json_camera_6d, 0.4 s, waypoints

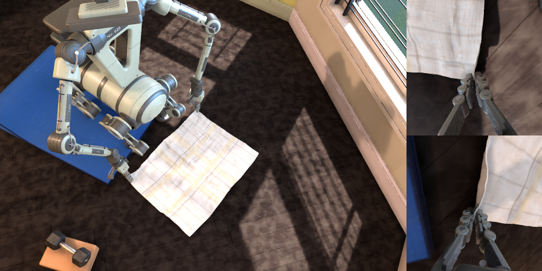R -404 238 1809, 23 62 75, 77 36 -53, 6. L -43 -164 2056, -2 57 82, -93 -32 20, 6. Camera 1728, 4 -50 -87
{"right": {"position": [-0.404, 0.238, 1.809], "rotation": [0.597, -0.699, 0.393, 0.770, 0.362, -0.526], "gripper": 0.006}, "left": {"position": [-0.043, -0.164, 2.056], "rotation": [-0.375, 0.757, -0.535, -0.927, -0.318, 0.199], "gripper": 0.006}}

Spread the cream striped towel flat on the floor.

{"right": {"position": [-0.410, 0.236, 1.810], "rotation": [0.597, -0.699, 0.393, 0.770, 0.363, -0.525], "gripper": 0.026}, "left": {"position": [-0.046, -0.169, 2.059], "rotation": [-0.375, 0.757, -0.535, -0.927, -0.319, 0.199], "gripper": 0.026}}
